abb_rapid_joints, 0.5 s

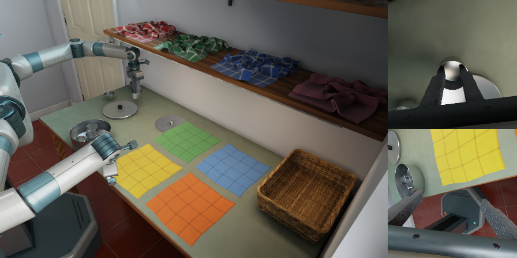R joints 92 104 -83 120 -53 80 -153, 358 -444 948, 11 60 -79, -16 -78 -61, 128. L joints 91 32 -92 75 91 -89 52, 723 229 848, 1 0 -100, 15 -99 0, 32. Torso joints 590. Base. Camera 229 -1222 1647, 44 68 -58, 85 -52 4
T_ROB_R: MoveAbsJ [92.1,103.8,-83.1,120.4,-52.6,80.5,-152.5], vmax, fine, tool0;
T_ROB_R: g_MoveTo 128.0;
T_ROB_L: MoveAbsJ [91.4,31.8,-92.1,75.3,91.2,-88.6,51.9], vmax, fine, tool0;
T_ROB_L: g_MoveTo 32.2;
Set_torso [589.9];
Set_base [0.0,0.0,0.0];

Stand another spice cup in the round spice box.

T_ROB_R: MoveAbsJ [92.1,103.8,-83.2,120.4,-52.6,80.4,-152.5], vmax, fine, tool0;
T_ROB_L: MoveAbsJ [92.0,31.0,-92.0,92.4,91.6,-88.6,61.5], vmax, fine, tool0;
T_ROB_L: g_MoveTo 39.7;
Set_base [0.2,-0.1,0.0];
